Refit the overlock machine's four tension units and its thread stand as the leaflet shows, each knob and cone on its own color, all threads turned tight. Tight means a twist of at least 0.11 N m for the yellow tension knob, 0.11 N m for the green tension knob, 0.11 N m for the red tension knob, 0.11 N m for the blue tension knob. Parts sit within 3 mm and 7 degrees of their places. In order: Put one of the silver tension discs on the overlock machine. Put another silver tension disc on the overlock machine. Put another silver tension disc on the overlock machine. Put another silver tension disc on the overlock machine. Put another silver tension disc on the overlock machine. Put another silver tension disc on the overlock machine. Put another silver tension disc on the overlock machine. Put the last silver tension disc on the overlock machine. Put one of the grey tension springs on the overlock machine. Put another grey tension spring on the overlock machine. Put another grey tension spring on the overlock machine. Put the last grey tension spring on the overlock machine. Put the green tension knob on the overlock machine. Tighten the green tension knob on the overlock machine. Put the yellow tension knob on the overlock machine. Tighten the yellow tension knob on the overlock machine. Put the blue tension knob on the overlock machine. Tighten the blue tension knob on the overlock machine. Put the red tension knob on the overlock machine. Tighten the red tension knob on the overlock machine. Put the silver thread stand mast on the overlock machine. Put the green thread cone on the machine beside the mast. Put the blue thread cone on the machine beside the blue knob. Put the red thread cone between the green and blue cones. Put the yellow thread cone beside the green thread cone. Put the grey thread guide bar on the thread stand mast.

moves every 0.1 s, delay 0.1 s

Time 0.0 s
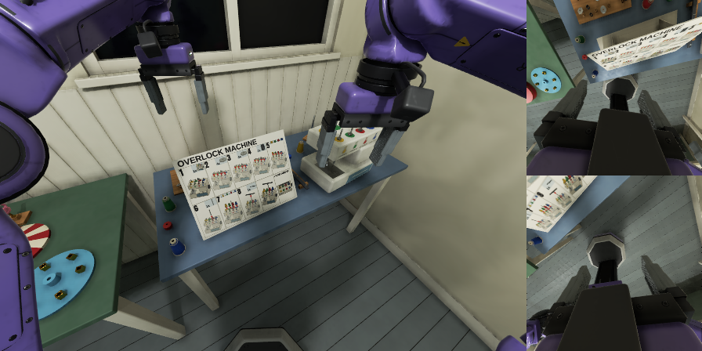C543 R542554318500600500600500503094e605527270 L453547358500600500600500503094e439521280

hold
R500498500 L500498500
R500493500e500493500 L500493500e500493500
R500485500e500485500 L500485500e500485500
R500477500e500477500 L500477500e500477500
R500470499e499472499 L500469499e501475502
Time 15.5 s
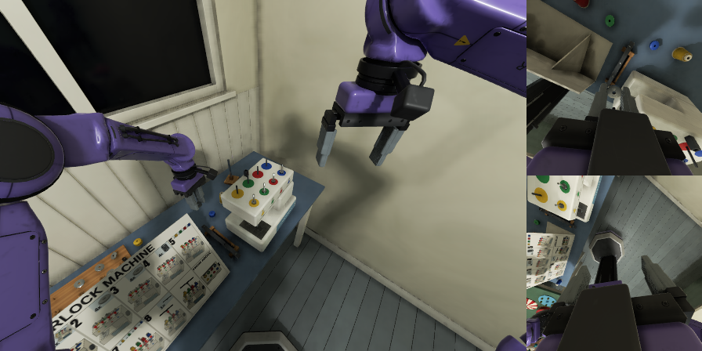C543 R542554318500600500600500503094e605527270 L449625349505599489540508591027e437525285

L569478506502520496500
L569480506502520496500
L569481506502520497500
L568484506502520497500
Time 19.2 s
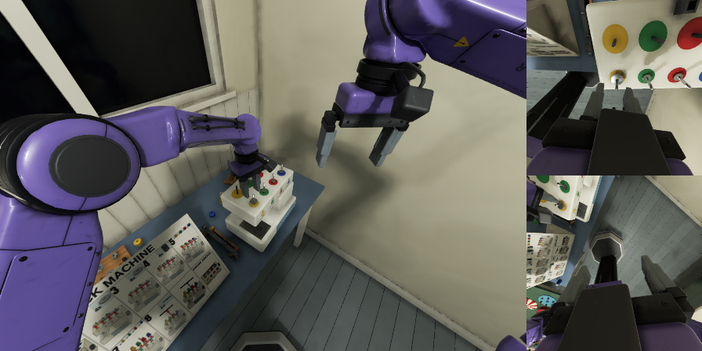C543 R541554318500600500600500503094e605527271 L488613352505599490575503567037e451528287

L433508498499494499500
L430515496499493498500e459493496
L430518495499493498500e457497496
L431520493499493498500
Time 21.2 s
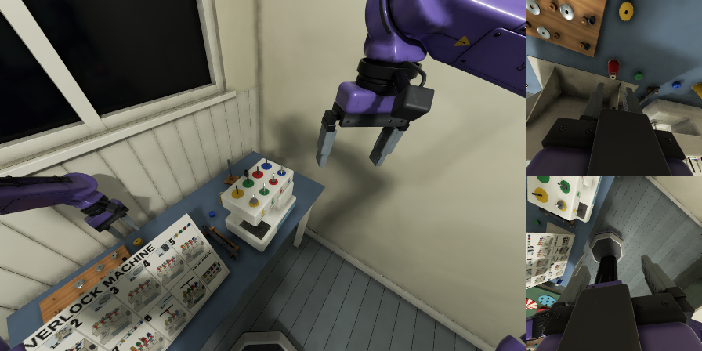C543 R542554318500600500600500503094e605527271 L380648327532594487545497589037e387546273

L449527457497493494500
L452526454497493494500
L455526451497494494500e476528476
L457526448496494494500e478530476
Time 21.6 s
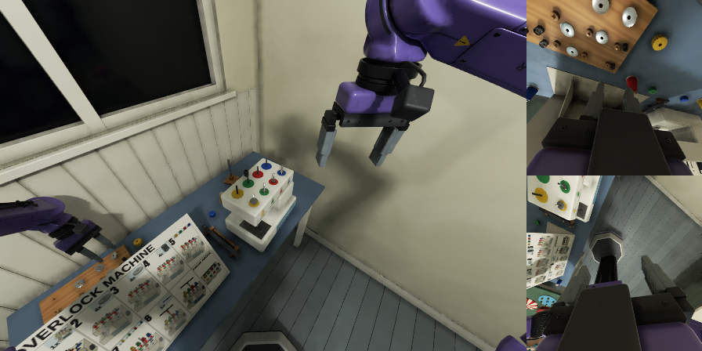C543 R542554318500600500600500503094e605527271 L363657312540591487538497592037e379555266

L460526446496494494500e480531477
L461525444496495494500e484530477
L463524444497496494500e486531477
L463524444498497494500e488535479
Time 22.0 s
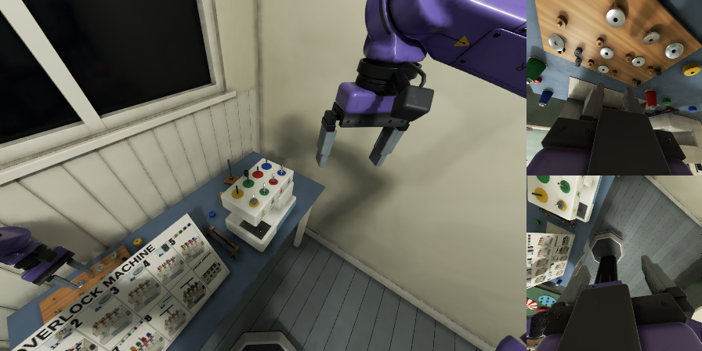C543 R542554318500600500600500503094e605527271 L350666294547587486532498595037e372565258

L464524445498498494500e490540482
L466523449499500495500
L471520457500501497500
L479516468501502499500
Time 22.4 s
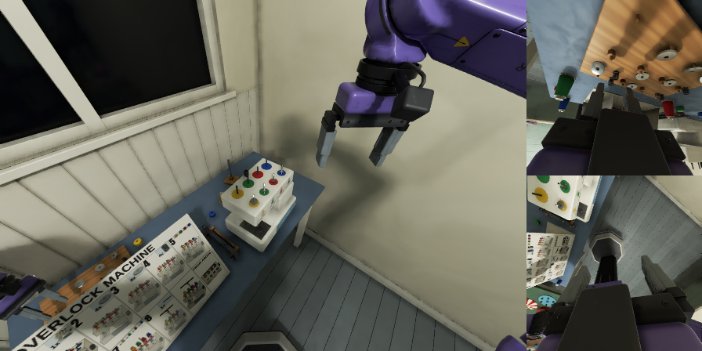C543 R542554318500600500600500503094e605527271 L339674277553583485531497595037e370578253

L489510482
hold
hold
hold
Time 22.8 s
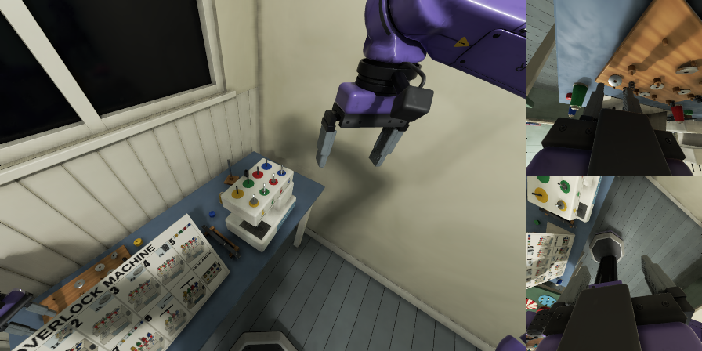C543 R542554318500600500600500503094e605527271 L336676272553584485532496595037e370582253

L505507499
L509513499
L511517498
L509515498
L507511499
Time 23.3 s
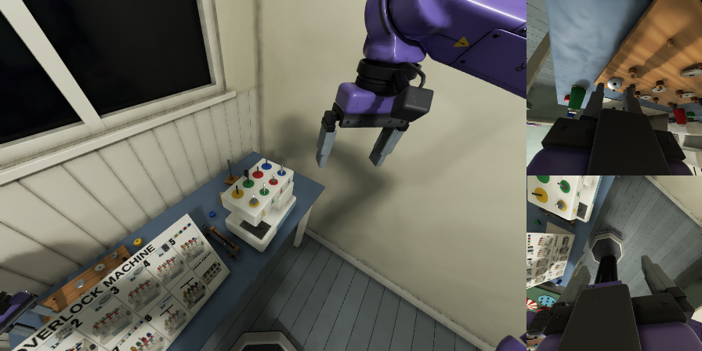C543 R542554318500600500600500503094e605527271 L339680272553584485532497595037e370582254

L505508499
hold
hold
hold
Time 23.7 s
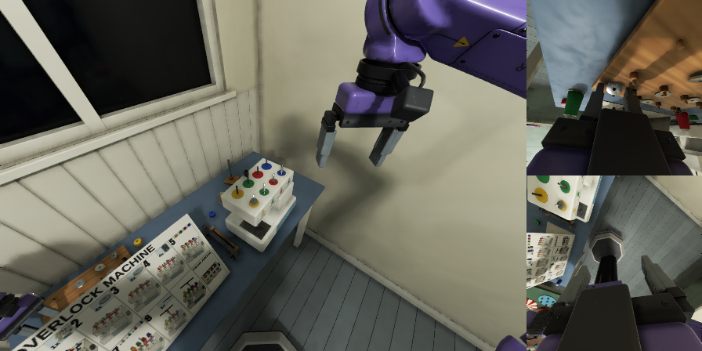C543 R542554318500600500600500503094e605527271 L340683272553584485532496595037e370583254

L500500500500501500463
hold
hold
hold
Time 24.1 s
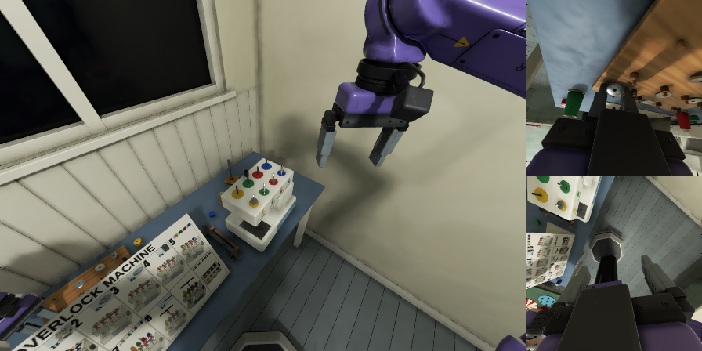C543 R542554318500600500600500503094e605527271 L340683272553584485533496594027e370583254

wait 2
L500488500
Re500500499 L501477503500499501500e496478488
L506470516499497501500e498473496
L512471531497495501500e503475511
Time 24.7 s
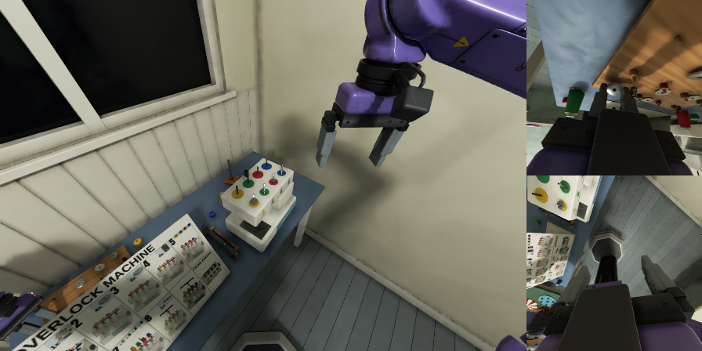C543 R542554318500600500600500503094e605527270 L340679272552584485532497595027e370577251

L519473546496495502500
L524475554497495504500
L529476557499497505500
L533476556500498505500
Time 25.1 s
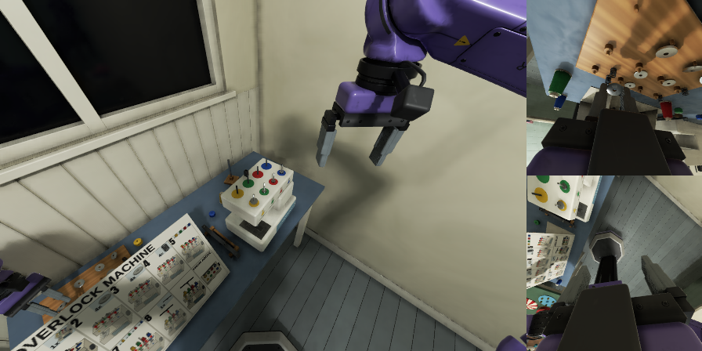C543 R542554318500600500600500503094e605527270 L346670287550585485527501596027e372568259

L536476554501500505500
L538476553501501505500
L540476552502502505500
L543476550503503504500
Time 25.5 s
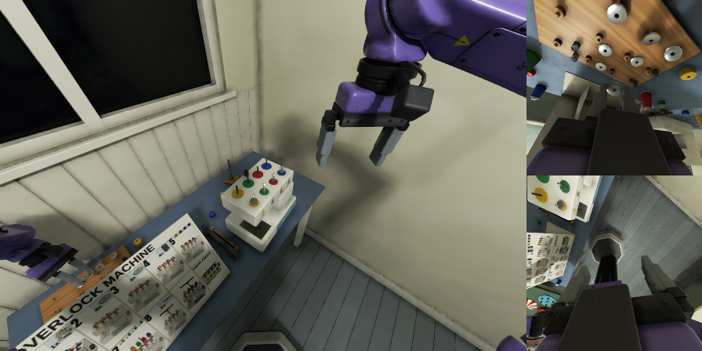C543 R542554318500600500600500503094e605527271 L358662305545588485527502596027e378558267

L545475547503504504500e520474517
L547474544503504504500e521474516
L548474542503505505500e523474516
L551474540503505505500
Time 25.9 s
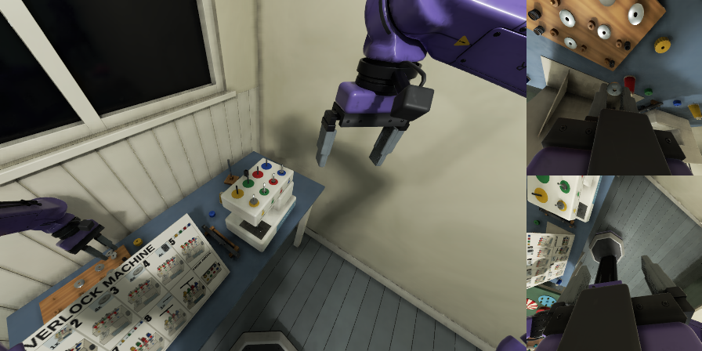C543 R542554318500600500600500503094e605527270 L373654321539591486531501595027e385549273

L552475537503506505500
L554474534503506504500
L556474531503506504500
L558473527503506504500
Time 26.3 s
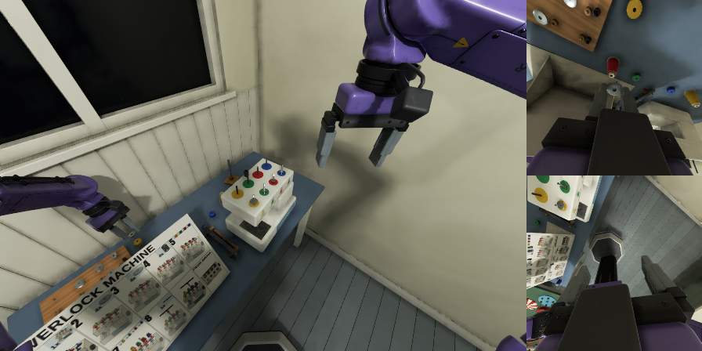C543 R542554318500600500600500503094e605527270 L390646333533593487537500593027e395541279

L559473524503507504500
L560473521503507504500
L561474518503507504500
L562474516503507504500e534481504
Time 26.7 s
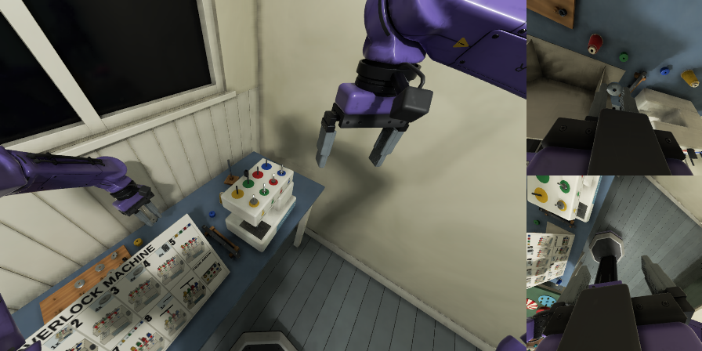C543 R542554318500600500600500503094e605527271 L409637341527595488544499590027e407533282

L563475514503507504500e534483503
L563475513503507504500
L564476511502507504500
L564476510502507503500
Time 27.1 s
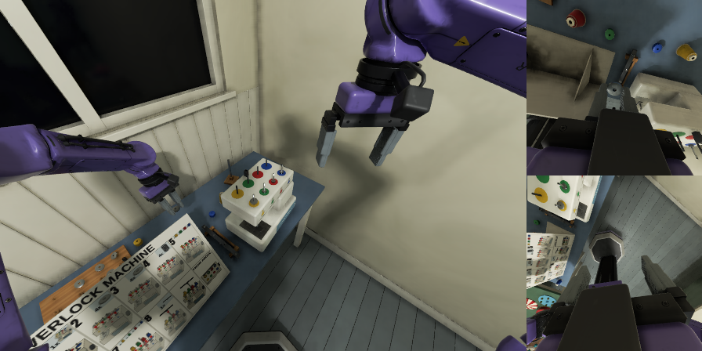C543 R542554318500600500600500503094e605527270 L430628346521597489552498586027e419527283

L565477510502508503500
L565478510502508503500
L565479510502508503500
L565481510502508503500
